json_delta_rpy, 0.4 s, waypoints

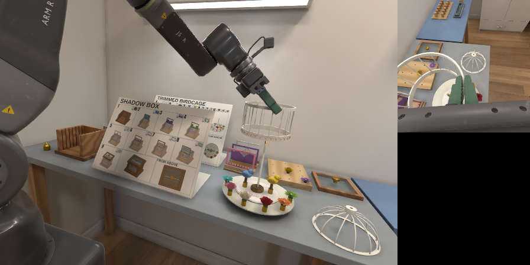R 482 -413 1107, 11 -72 -68, -99 -16 0, 4. Base. Camera -93 -362 1162, 93 26 -25, 29 -95 9

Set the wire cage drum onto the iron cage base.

{"arm": {"position": {"x": -10.2, "y": -1.3, "z": -103.3}, "rotation": {"roll": 0.3, "pitch": 0.2, "yaw": -5.5}, "grip": 0.01}, "base": {"forward": 0.1, "left": -0.2, "turn_left": 0.0}}
